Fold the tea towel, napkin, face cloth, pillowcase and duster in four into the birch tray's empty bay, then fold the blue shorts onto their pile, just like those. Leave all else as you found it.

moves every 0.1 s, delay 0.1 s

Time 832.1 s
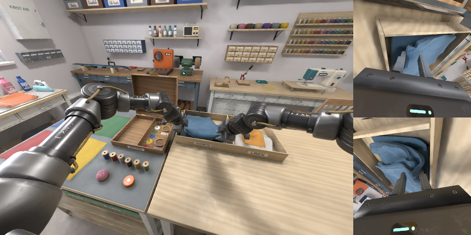C535 R563628377482582554479550416032e613549295 L517628392542582539521449584032e435551340

R502490492 L495489494
R503489492 L494489494
R502488492 L494489494
R502483491 L494484493
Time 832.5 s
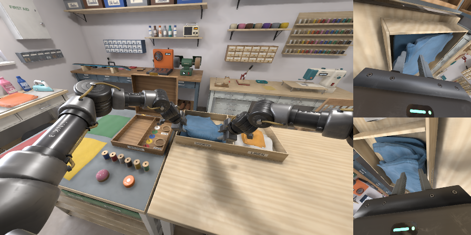C535 R564624374482582554479550416032e615546292 L515624390542582539521450584032e432548339

R503479489 L493478492e491483496
R505475489 L491474492e490480495
R504474488 L491474491e490482495
R504474489 L492474492e489482494
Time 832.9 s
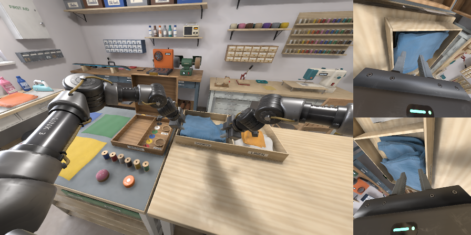C535 R565616370482582554479550416032e618541289 L512616387542582539521449584032e428542338

R504475488499500500504 L490476491499500500504
R506478480498500500500e510481485 L485478484498500501500
R509481471497500500508e514481481 L479481476497500502508
R510483465496501500500 L475482470497500502500
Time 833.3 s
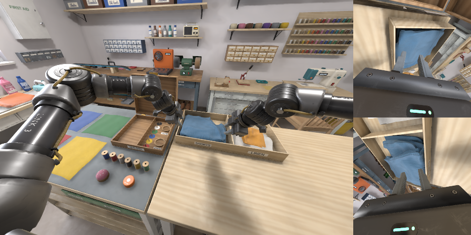C535 R567606364482583553479550416036e621534284 L508606383542583538521450584033e422535335

R510482464496501500504 L475483470497499502504
R510483464496500500500 L475483470497499502500
R510484465496500500504 L475484471496500502504
R510484465496500500500 L475484471496500502500
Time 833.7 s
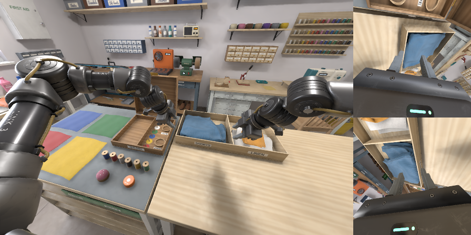C535 R571599350482585550478546414044e628528276 L498599372539585535522454586044e413530331

R510483465496501500504e512484476 L475483471496500502504e477485484
R510483465496501500500 L474483470496500502500e477484483
R510483464496500499504 L474483470496500502504
R510483465496500499500 L475483471497499502500
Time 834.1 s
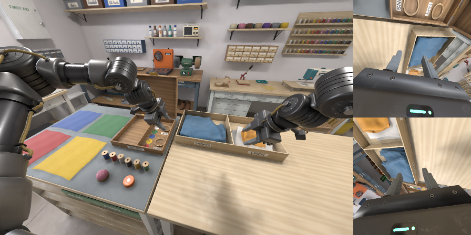C535 R575592335483588545477541412056e634521263 L486592358537588531523460589056e400523324

R511484465495500500504 L475484471497499502504
R511484465495500500500 L475484471496500502500
R509484467496500500500 L477484472496500502500
R506489479 L485489482
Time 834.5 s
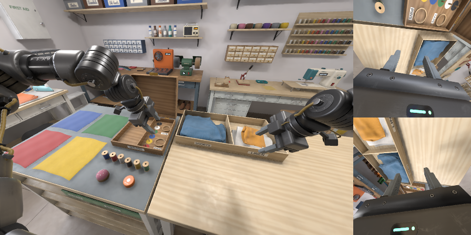C535 R579586322483590540477536410060e638519255 L477586348535590528523463590060e393520318

R502496492
R501501500499500500500
hold
R500500501
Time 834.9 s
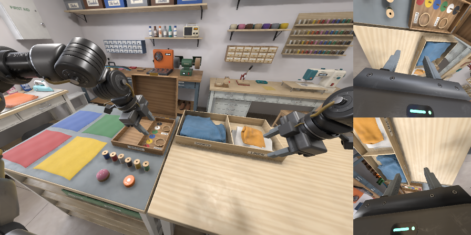C535 R580584317483591539477535409060e640518251 L473584344534590526523465591060e390519315

hold
L499499498
R499499499 L499499498
R499499499 L500499499
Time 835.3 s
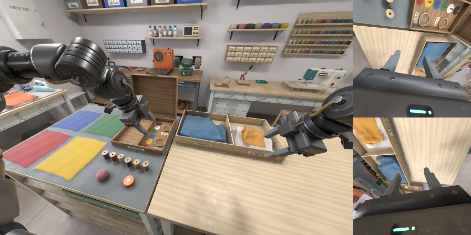C535 R580584317483591538477534409060e640518251 L473584344533591526523465591060e390519316

hold
L500499499
hold
hold
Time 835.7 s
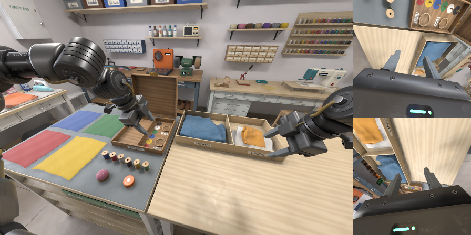C535 R580583316483591538477534409060e639517251 L473583343533591526523465591060e390519315

hold
hold
hold
L500500500
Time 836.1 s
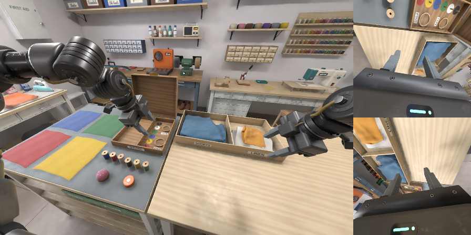C535 R580583316483591538477534409060e639518251 L473583343533591526523465591060e390519315

hold
hold
hold
hold
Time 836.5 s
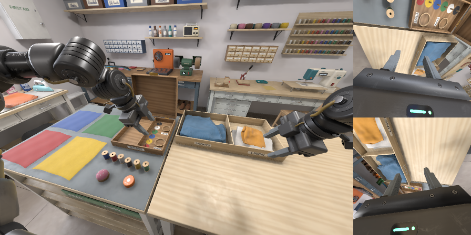C535 R580583316483591538477534409060e639518251 L473583343533591526523465591060e390519315

hold
hold
hold
hold
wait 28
done
